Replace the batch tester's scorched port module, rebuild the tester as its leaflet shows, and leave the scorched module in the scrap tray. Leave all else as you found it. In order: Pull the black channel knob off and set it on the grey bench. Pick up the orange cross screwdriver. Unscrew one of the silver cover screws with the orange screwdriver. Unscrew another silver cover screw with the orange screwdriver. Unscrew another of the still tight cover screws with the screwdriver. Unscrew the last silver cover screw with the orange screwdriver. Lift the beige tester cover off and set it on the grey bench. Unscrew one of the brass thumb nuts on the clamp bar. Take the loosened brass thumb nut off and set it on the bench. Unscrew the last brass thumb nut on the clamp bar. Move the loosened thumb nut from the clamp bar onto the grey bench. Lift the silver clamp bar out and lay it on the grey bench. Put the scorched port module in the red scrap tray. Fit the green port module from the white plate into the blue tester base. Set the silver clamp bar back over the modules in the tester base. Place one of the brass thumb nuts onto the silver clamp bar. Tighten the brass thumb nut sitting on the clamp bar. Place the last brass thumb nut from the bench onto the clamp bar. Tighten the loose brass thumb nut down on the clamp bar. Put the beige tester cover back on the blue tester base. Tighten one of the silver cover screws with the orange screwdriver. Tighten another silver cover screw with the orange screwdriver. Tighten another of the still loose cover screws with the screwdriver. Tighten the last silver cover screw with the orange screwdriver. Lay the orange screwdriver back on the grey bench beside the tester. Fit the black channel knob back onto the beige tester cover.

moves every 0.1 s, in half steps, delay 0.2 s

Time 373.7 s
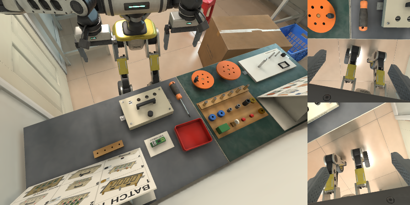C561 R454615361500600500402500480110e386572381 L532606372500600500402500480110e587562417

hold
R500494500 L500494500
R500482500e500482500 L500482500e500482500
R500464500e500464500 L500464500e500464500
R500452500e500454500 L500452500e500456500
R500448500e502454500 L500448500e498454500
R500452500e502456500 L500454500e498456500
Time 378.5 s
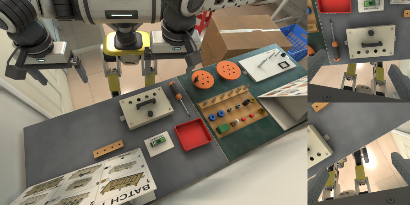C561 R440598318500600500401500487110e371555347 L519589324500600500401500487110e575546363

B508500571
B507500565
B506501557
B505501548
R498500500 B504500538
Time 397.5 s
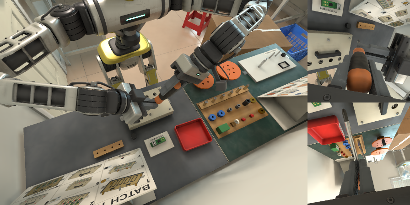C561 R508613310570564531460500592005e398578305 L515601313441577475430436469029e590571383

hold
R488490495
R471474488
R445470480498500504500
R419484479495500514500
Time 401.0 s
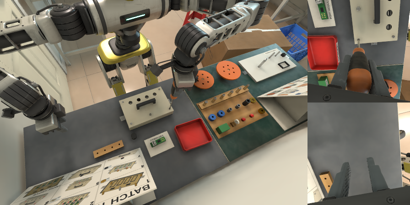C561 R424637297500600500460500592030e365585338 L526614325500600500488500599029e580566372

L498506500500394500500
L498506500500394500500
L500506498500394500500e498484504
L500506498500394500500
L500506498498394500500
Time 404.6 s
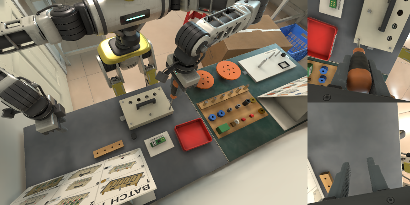C561 R424637297500600500460500592030e365586338 L526613324500600500466500594029e579565372

L500500498498620500500
L500500500500620500500
L500500500500618500500e500508498
L500500498500618500500
L500500498500618500500
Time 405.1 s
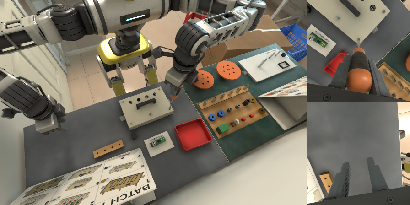C561 R424637297500600500460500592030e365586338 L526613324500600500570500571029e580570371

L498502500500612500500
L500506500500570500500
L500512500500516500500
L500508500500454500500e504494504
L500508500500406500500e502488504
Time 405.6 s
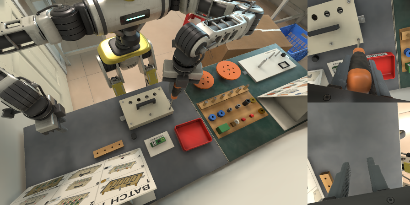C561 R424637297500600500460500592030e365586338 L526614324500600500600500494029e580573370

L500506500500384500500e502488504
L500506500500380500500
L500506500500380500500
L500506502500378500500e500486504
L500506502498378500500
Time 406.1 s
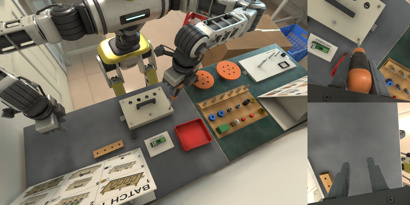C561 R424637297500600500460500592030e365585338 L526614324501600500567500574029e580571371

L500506500500380500500
L500506500500380500500e500486504
L498506500500378500500
L498506500500378500500
L500506500500380500500e498484504
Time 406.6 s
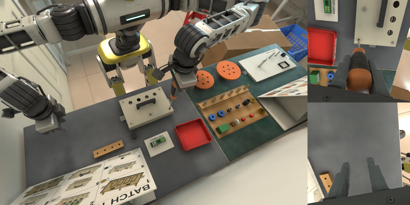C561 R424637297500600500460500592030e365586338 L526614325501600500462500593029e579567372

L500506500500380500500
L498506500500378500500
L498506498500378500500e496480504
L500506498500380500500
L500506498500380500500
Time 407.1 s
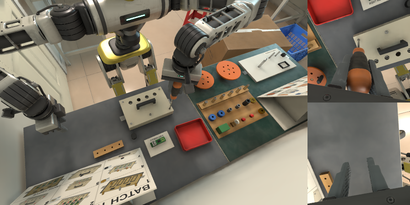C561 R424637297500600500460500592030e365586338 L526614324500600501400500506029e579563372

L500506498500378500500e495478508
L500506498500378500500
L500506500498380500500
L500506500498380500500
L500504498500386500500e491474507
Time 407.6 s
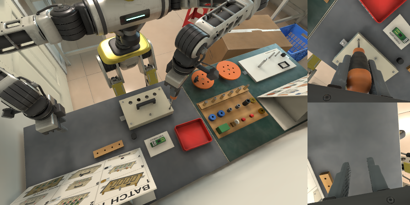C561 R424637297500600500460500592030e365586338 L525614324499600501451500413029e577557374

L500498498500428500500
L500492500500482500500
L500492500500544500500
L500496500500592500500
L500500500500614500500e508522495
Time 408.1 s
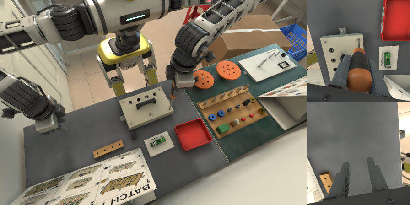C561 R424637297500600500460500592030e365586338 L525613324499600500506500400029e576552375

L500500502500618500500
L500498502500618500500
L500500502500618500500e504520494
L500500500500620500500
L500500500500620500500
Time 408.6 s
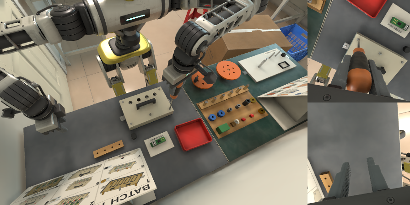C561 R424637297500600500460500592030e365586338 L525613324499600500416500446029e578558374

L502500500500618500500e502518494
L502500502500618500500
L500498500500620500500
L500500500500620498500e500514494
L502500500500618498500
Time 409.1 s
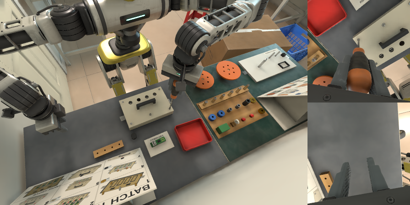C561 R424637297500600500460500592030e365586338 L526613325500600500415500553029e579564373

L500500500500618500500
L500500498500620500500e502514498
L502500498500620500500
L500500500500618500500
L500500500500618500500e502514498
